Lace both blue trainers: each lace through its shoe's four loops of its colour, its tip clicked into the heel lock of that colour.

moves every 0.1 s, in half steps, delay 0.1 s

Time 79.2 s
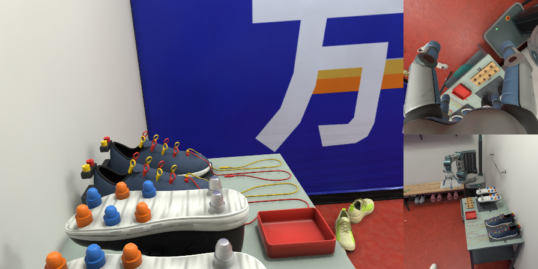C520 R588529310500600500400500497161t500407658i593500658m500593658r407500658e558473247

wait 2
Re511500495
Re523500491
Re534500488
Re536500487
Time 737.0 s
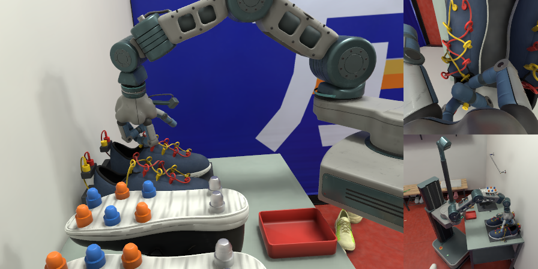C520 R451578449489597523430509429083t500375637i508500629m500477599r492500629e524490430

R491494491484494514500
R493492491487494510500
R495492489491492509500
R495492489495492507500
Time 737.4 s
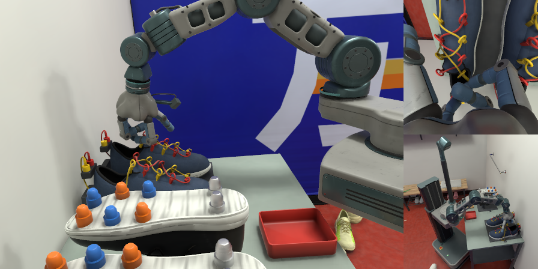C520 R449576446480597513433496426083t500375637i508500629m500477599r492500629e529489436

R499492494497494506500
R499494496498496502500
hold
R500500500
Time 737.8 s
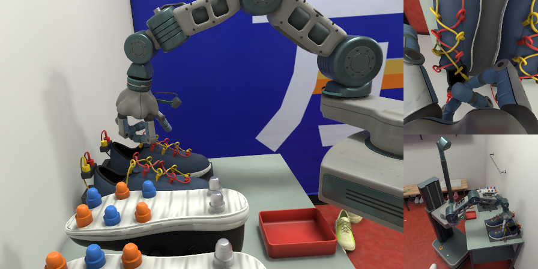C520 R449575445477597510437493423083t500375637i508500629m500477599r492500629e532488437

hold
hold
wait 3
R502494498500494500500
R506488497500488498500
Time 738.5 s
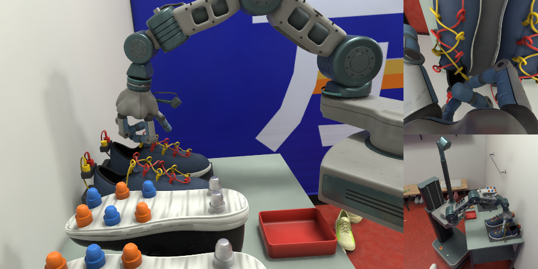C520 R449575445477597510437493423083t500375637i508500629m500477599r492500629e532488437

R517478496503478496500
R527470493503470494500
R541464493503466494500
R549458492503464494500
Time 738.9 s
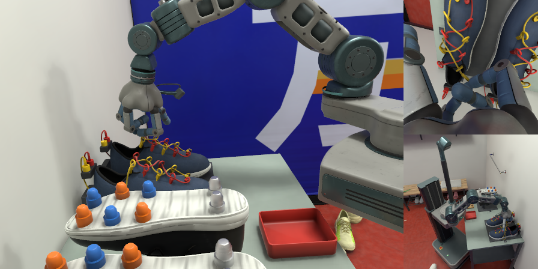C520 R453570443478597507451495413083t500375637i508500629m500477599r492500629e535485438

R555456495503462492500
R555456493505462493500
R551458493505462495500
R550456490505464495500
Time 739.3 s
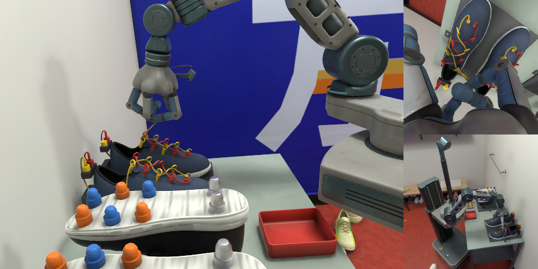C520 R464561442480598505477500403083t500375637i508500629m500477599r492500629e545477439

R544456486505464493500
R539456481505464495500
R535456478507462495500
R535454478507462495500
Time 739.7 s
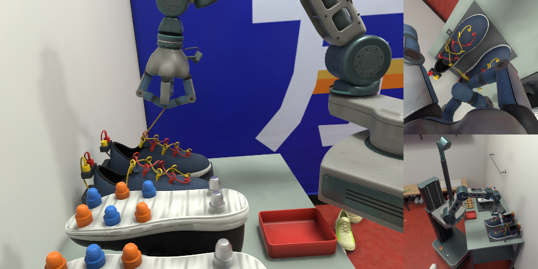C520 R474551439482598504505504400083t500375637i508500629m500477599r492500629e555472439

R535454478507464495500
R535456478506464497500
R535456478506464497500
R535456478506464497500
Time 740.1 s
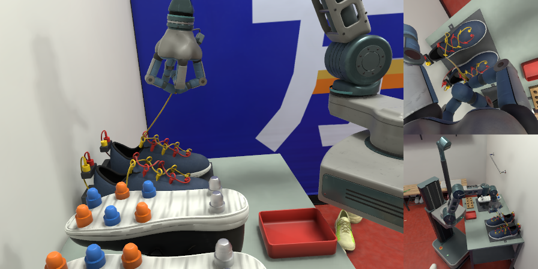C520 R481541434483598504532509406083t500375637i508500629m500477599r492500629e562467437

R533456478506464499500
R531458480506468499500
R524470485504476499500
R513482490504484499500
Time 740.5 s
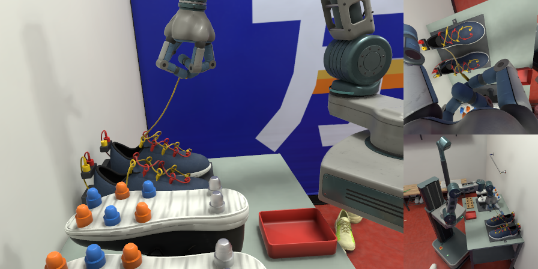C520 R488532430483598504554513417083t500375637i508500629m500477599r492500629e570464437

R507492495502492498500
R502496498
hold
hold
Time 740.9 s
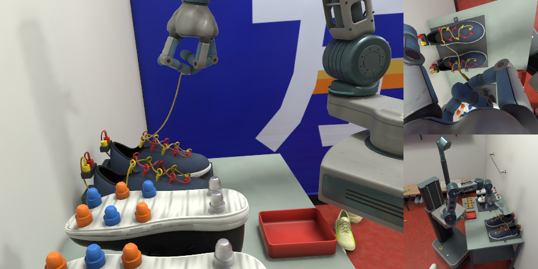C520 R490531429483598505559514420083t500375637i508500629m500477599r492500629e572464436

hold
hold
hold
R506514503502488500500
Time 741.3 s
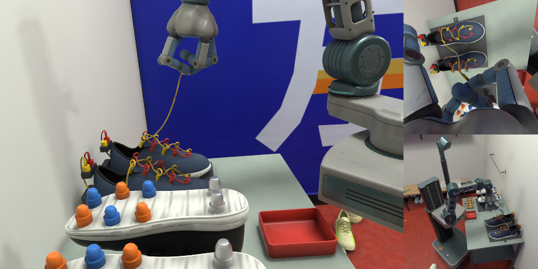C520 R490531429483598505559514420083t500375637i508500629m500477599r492500629e572464436

R513532508504472499500
R526558514508452497500
R536580517510434497500
R542594518512426500500
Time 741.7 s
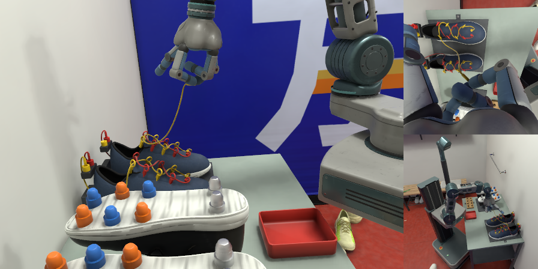C520 R493540431483599505578516439083t500375637i508500629m500477599r492500629e574464437

R540600517510430501500
R531606512508450501500
R521612507506470501500
R512616504502486500500
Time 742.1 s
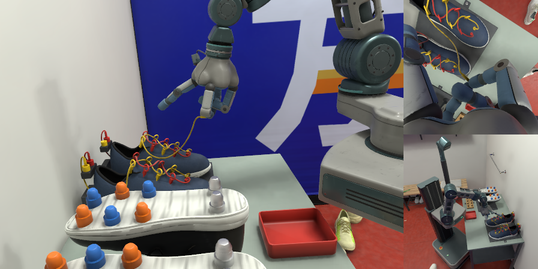C520 R501562434482598504596519479083t500375637i508500629m500477599r492500629e577464439

R508618501
R508620501
R508618501
R510606501
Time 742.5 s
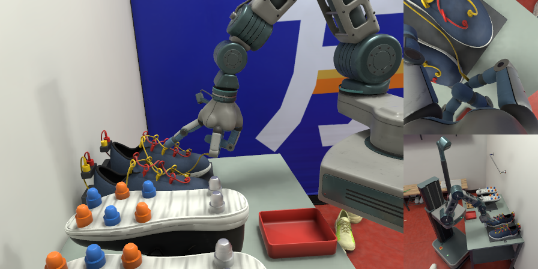C520 R503588435482598504597518483083t500375637i508500629m500477599r492500629e565469438

R512590502
R516570502
R520550501
R524532501
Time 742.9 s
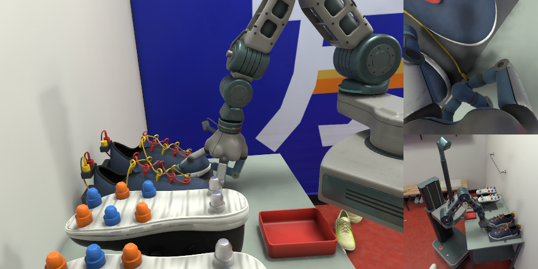C520 R506606435482598504597519483083t500375637i508500629m500477599r492500629e553478436

R524520501
R520510501e528514500
R514506500
hold
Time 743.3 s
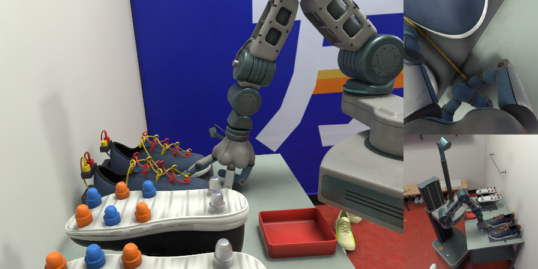C520 R510610435481598504597519483083t500375637i508500629m500477599r492500629e554481436

hold
hold
hold
hold
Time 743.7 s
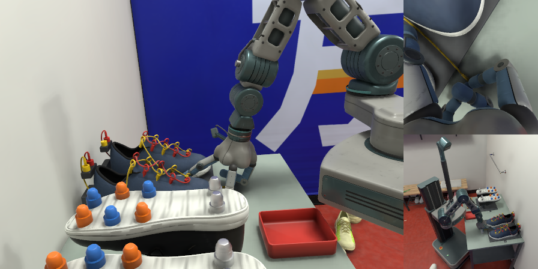C520 R511610435481598504597519483083t500375637i508500629m500477599r492500629e555481436

Ri510500508r500500501
Ri506500500r500500499
Ri510500508r499500500
Ri511500507
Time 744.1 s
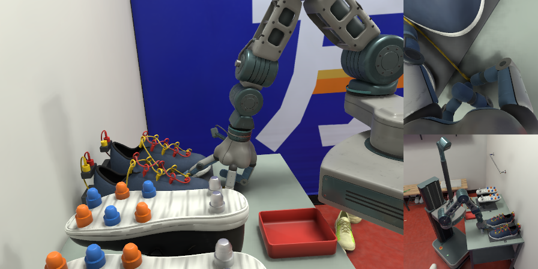C520 R511610435481598504597519483083t500375637i513500632m500477599r493500629e555481436

Ri511500507
Ri511500507
Ri511500506
Ri511500506
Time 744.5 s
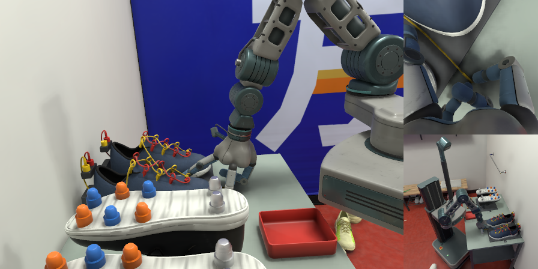C520 R511609435481598504597519483083t500375637i518500635m500477599r492500629e556481436

Ri511500506
Ri511500506
Ri511500506
Ri511500506
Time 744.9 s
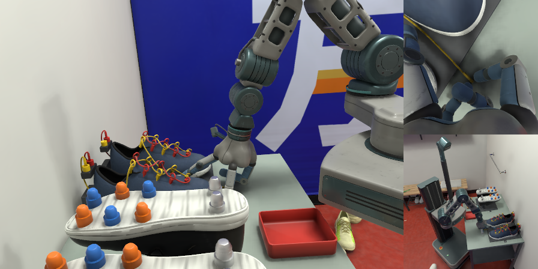C520 R510609435481598504597519483083t500375637i522500635m500477599r492500629e556481436

Ri511500506
Ri511500506
R501500504i511500506
R503492504i511500505
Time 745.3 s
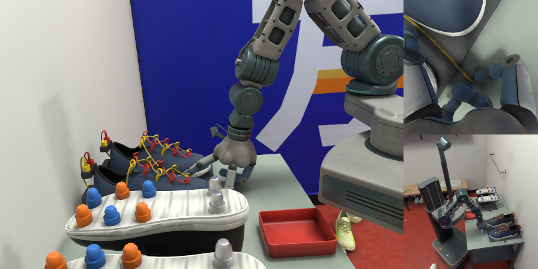C520 R510609435481598504597519483083t500375637i525500636m500477599r492500629e556481436

R510476503i512500505
R520456501i512500505
R530444500500508502500i510500504
R536444501500522502500i504500503
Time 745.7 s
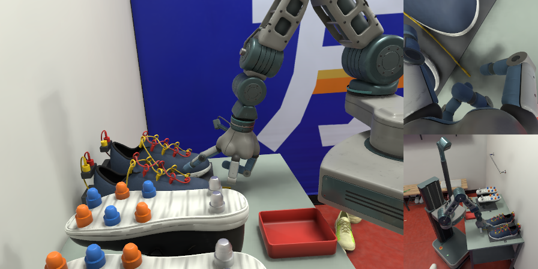C520 R513602435481598504596520482083t500375637i539500642m500477599r492500629e561477437

R528458502500546500500i501500503
R516474502500570500500i499500503
R504486503502588500500i500500503
R500490502502598500500i501500503
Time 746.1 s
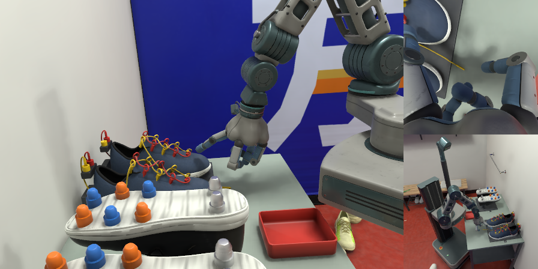C520 R519594436483598511581521446083t500375637i541500646m500477599r492500629e570471435

R498492502502600502500i503500503e485512480
R496494501502600502500i503500503e482516484
R496496501502602500500i504500503
R490500503504602501500i504500503
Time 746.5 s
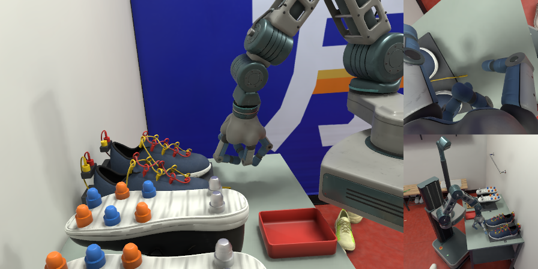C520 R519592437494597522523522405083t500375637i544500649m500477599r492500629e567473431

R484504502504600501500i504500503
R480508499502600500500i505500502
R478512499500602498500i505500502
R476514499500600498500i505500502e454534516
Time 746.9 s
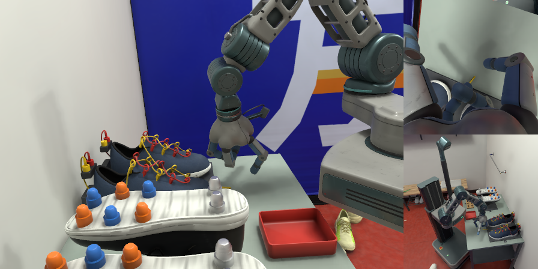C520 R515593437511597522453524415083t500375637i550500653m500477599r492500629e558477431

R476512501502600498500i504500502e459536521
R476512501502600498500i504500502e468534526
R476512501500598498500i504500502
R478512501498592498500i504500502
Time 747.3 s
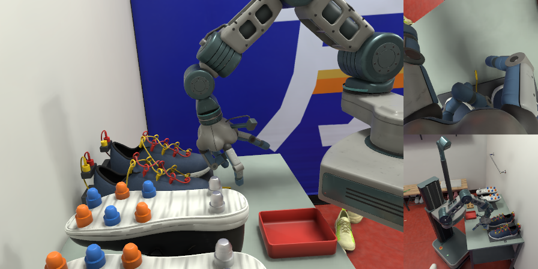C520 R510596436525596509408527470083t500375637i555500655m500477599r492500629e549485434

R482510500498574500500i505500502
R488506500498550500500i505500501
R496502499500526500500i504500501
hold
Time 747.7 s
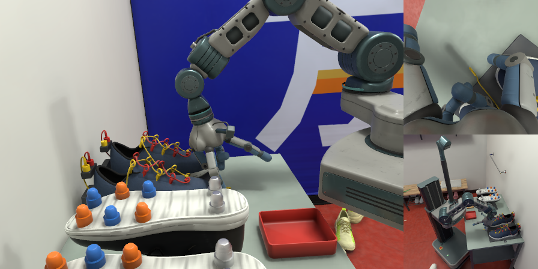C520 R507598436527596496405528516083t500375637i560500657m500477599r492500629e545488441

hold
hold
Rt500509508i488500496m500506506r494500498
Rt500549528i460500469m500529522r490500496
Rt500591529i462500471m500539525
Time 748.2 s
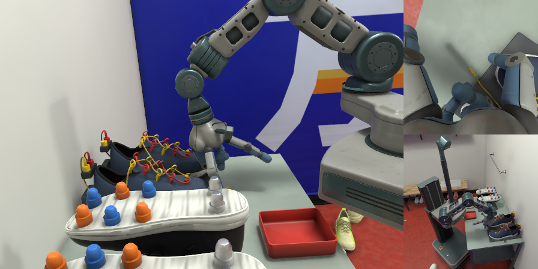C520 R507598436527596496405528517082t500376638i560500657m500478599r491500629e545489441

Rt500604512
Rt500576495m500518506r495500498
Ri497500495
Ri498500495m500506501
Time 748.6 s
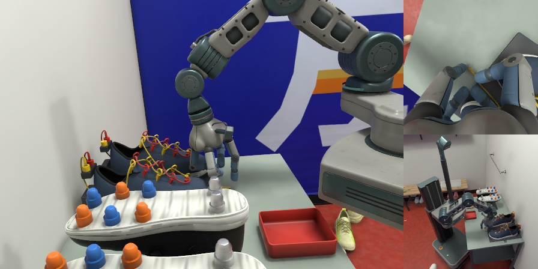C520 R507598436527596496405527517011t500484663i523500629m500514623r482500625e545488441

Rt500506497m500505502r499500500
Ri499500498
Rt500496500m500496502
Rt500492501m500495502
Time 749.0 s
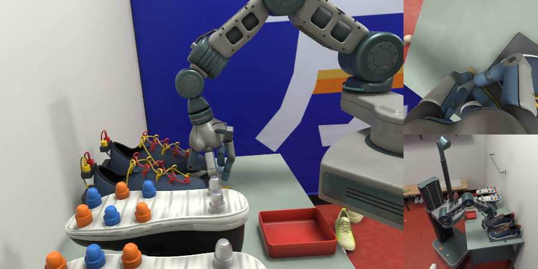C520 R507598436527596496405528517002t500499658i521500624m500519624r479500624e545488441

Rt500491500m500495502
Rt500480507m500495502
Rt500473509m500495501
Rt500473507m500495501
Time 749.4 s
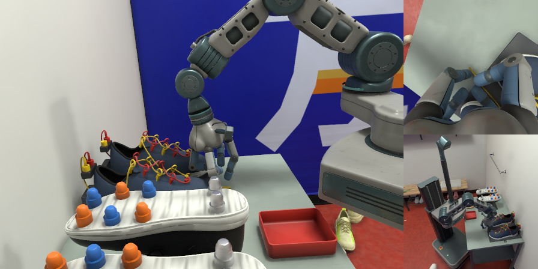C520 R507598436527596496405528517008t500487660i521500624m500514627r479500624e545488441

Rt500472504m500494500
Rt500472501m500494499
Rt500472499m500493497
Rt500472496m500493496
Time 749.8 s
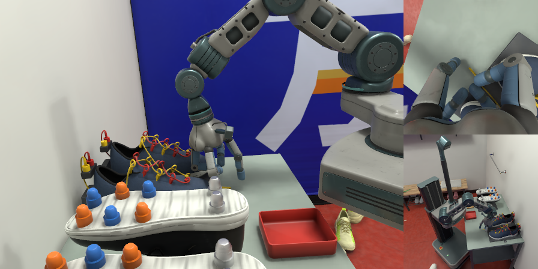C520 R507598436527596496405528517039t500450668i521500624m500507627r479500624e545488441

Rt500473494m500493496
Rt500475493m500493495
Rt500477491m500493495
Rt500488494m500494500
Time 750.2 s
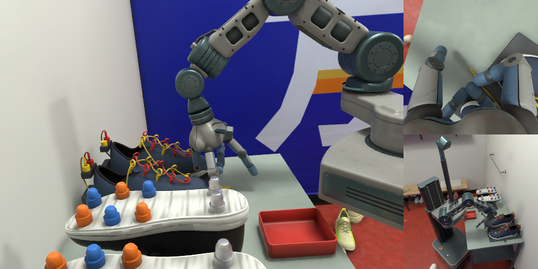C520 R507598436527596496405528517065t500415662i521500624m500499623r479500624e545488441

Rt500489494m500494498
Rt500483489m500494494
Rt500480487m500494491
Rt500481486m500494491
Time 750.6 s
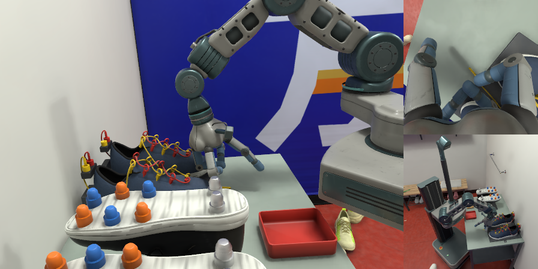C520 R507598436527596496405528517076t500397653i521500624m500492619r479500624e545488441

Rt500485488m500494493
Rm500495494
Rm500495494
Rm500495494
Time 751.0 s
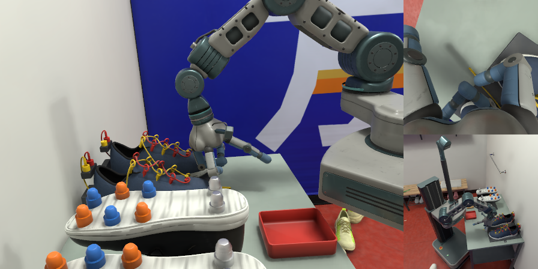C520 R507598436527596496405528517091t500375637i521500624m500485610r479500624e545488441

Rm500495494
Rm500495494
Rm500496494
hold
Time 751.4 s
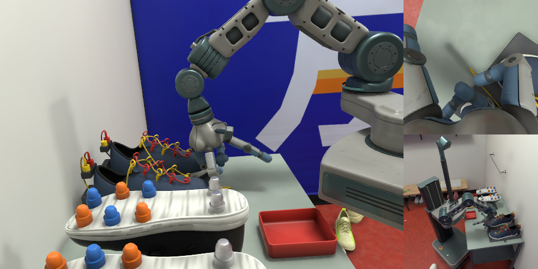C520 R507598436527596496405528517086t500374636i521500624m500479603r479500624e545488441

hold
R498506500500502500500
R498512500
R498524500498504500500
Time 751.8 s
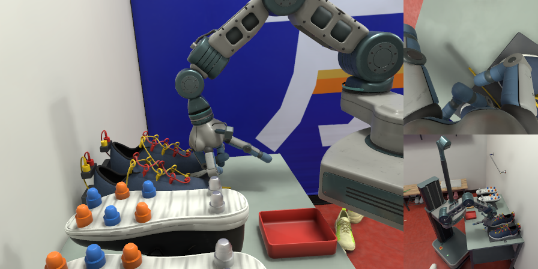C520 R507598436527596496405528518084t500374636i521500624m500477599r479500624e544489441

R498536500498506502500
R500540502
R500538500500502500500
R500532500
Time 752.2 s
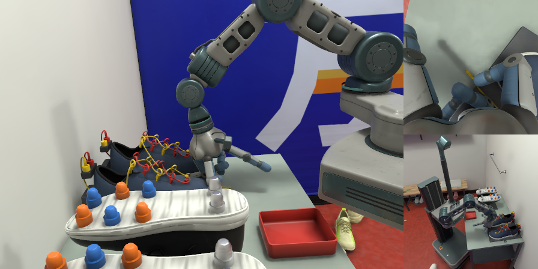C520 R507605436527596494406527520084t500374636i521500624m500477599r479500624e542492442

R496532501
R492522503
R494522501
R494520501
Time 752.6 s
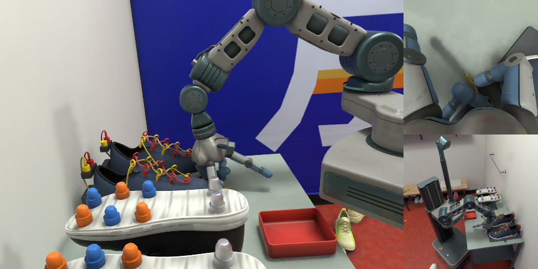C520 R508608435525596492405526518084t500374636i522500623m500477599r479500624e541494443

hold
hold
Ri495500502r505500502
hold
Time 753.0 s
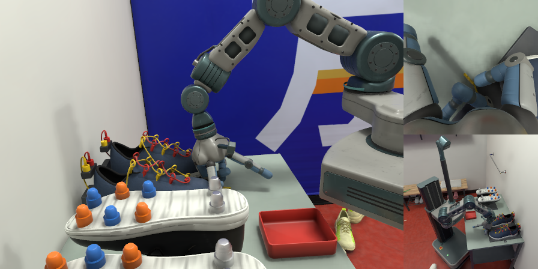C520 R507609435524597490405525517084t500374636i522500623m500477599r479500624e542494443

Rr505500502
Ri495500502r505500502
Ri495500502r505500502
Rr505500501
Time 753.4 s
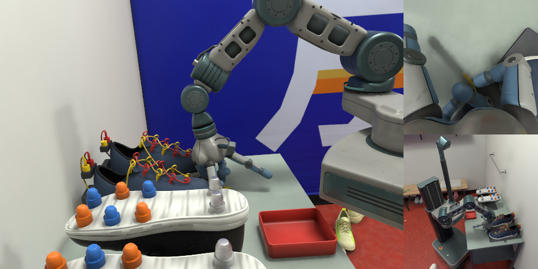C520 R507609435524597490405525516084t500374636i520500623m500477599r485500627e542494443

Ri495500502r506500500
Ri495500502r506500499
Rr506500498
Ri495500502r507500497
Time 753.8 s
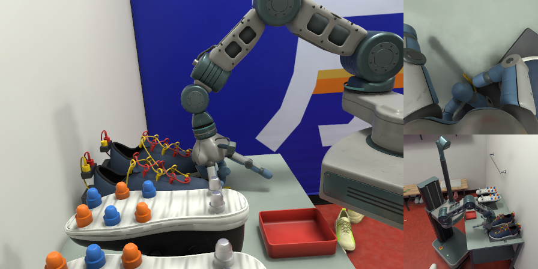C520 R507609435524597490405525516084t500374636i518500625m500477599r491500628e542494443

Rr507500496
Ri495500502r507500496
Rr507500495
R495518505i495500502r507500495
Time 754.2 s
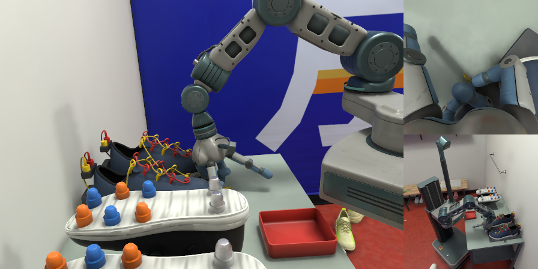C520 R507608435523597490405525516084t500374636i517500626m500477599r499500624e542494443

R495516505r507500494
R495512505i495500502r507500494
R494508503i495500502r507500493
R494506503i495500501
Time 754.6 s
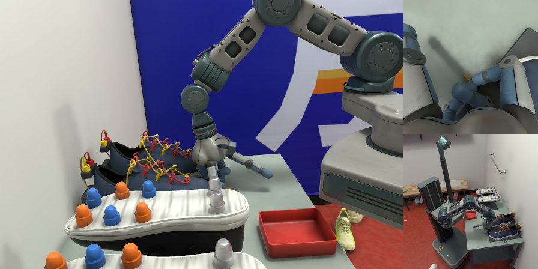C520 R508608435524597491405525517084t500374636i517500630m500477598r503500623e542494443

R494504501i494500501r507500492
Ri493500499
Rr506500492
R494508503i494500497m500500502r506500492
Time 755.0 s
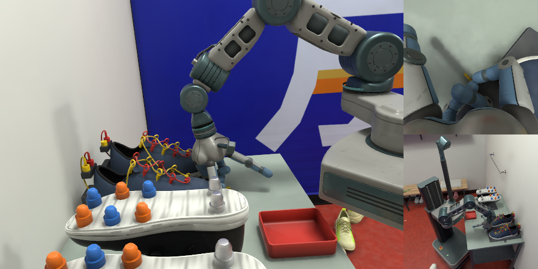C520 R508608435525597492405526517084t500374636i517500636m500477596r506500621e541494442

Rr506500492
Ri495500501r506500500
Rr506500492
Ri495500501r506500490
Ri490500492r506500489
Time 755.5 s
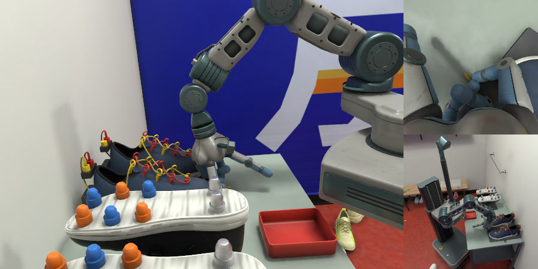C520 R508608435525596492405526517083t500374636i517500638m500476595r509500621e541494442

Ri490500492r506500489
hold
Rr506500490
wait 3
R494500503
R494492503
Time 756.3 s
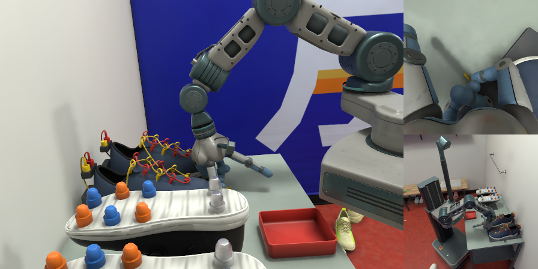C520 R508608435525596492405526518084t500374636i514500637m500476593r510500619e541494442

R496480501
R496470501i492500493
R498472500i491500493
R502480500
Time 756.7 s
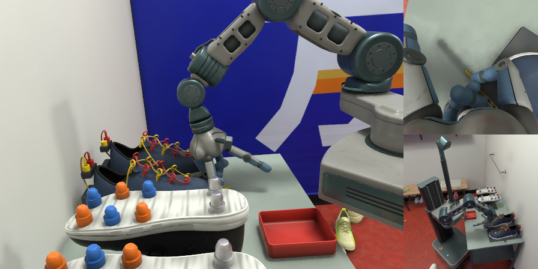C520 R507603436526596494406527520084t500374636i514500637m500477593r510500619e542491442

R502488500
hold
hold
hold
hold
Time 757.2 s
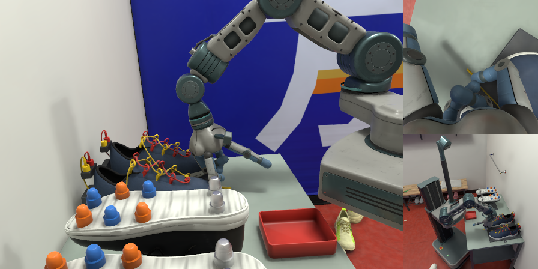C520 R507601436527596494406528521084t500374636i513500637m500477593r510500618e543490442

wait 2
R500498500500494500500
R500494500500486500500e505504495
R498486500500476500500
R500482500500470500500
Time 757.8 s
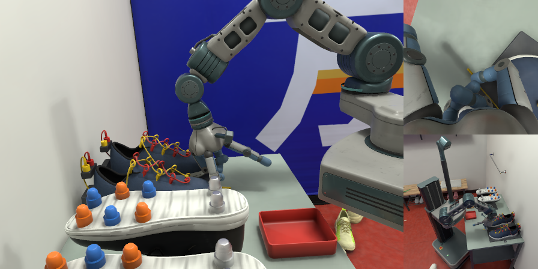C520 R507600436527596496405528514084t500374636i513500637m500477593r510500618e543490441

R500484498500474500500
R500492498500482500500
R500496500500490500500
hold
